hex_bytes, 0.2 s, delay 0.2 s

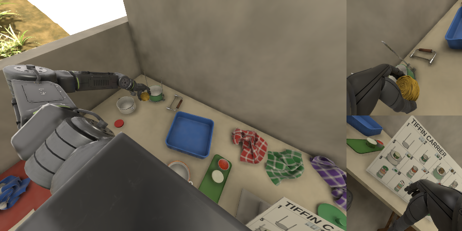R 333 557 -294, 0 100 0, 57 0 82, 81, tips 13 -10 103, 18 89 104, 3 90 105, -11 90 102, -24 88 86. L -188 550 536, 0 100 -1, -68 0 -73, 56, tips 13 -8 104, 19 -80 106, 5 -73 105, -8 -35 48, -18 -35 44. Base. Head 35 55. Camera 1474, 0 82 57, 100 0 0

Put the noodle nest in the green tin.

8008008008008008000008008008008008008008008008008008008008008008007A66838417FE7FC7A87BC800800800800800800800800800800800800800800800800800800800800
